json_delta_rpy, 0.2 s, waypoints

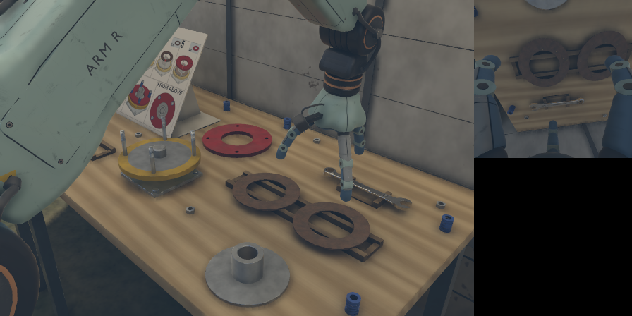R 566 -157 145, 5 6 -100, 84 53 7, 142, tips 0 -89 143, 76 44 143, -77 44 143. Base. Camera -141 -288 544, 80 35 -48, 40 -92 0

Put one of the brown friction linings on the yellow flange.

{"arm": {"position": {"x": -3.8, "y": -8.5, "z": -35.4}, "rotation": {"roll": -2.4, "pitch": 1.9, "yaw": 3.3}, "thumb": {"thumb_x": 0.0, "thumb_y": 0.6, "thumb_z": -0.1}, "index": {"index_x": 0.5, "index_y": 0.4, "index_z": 0.7}, "middle": {"middle_x": -0.5, "middle_y": 0.4, "middle_z": 0.7}}}
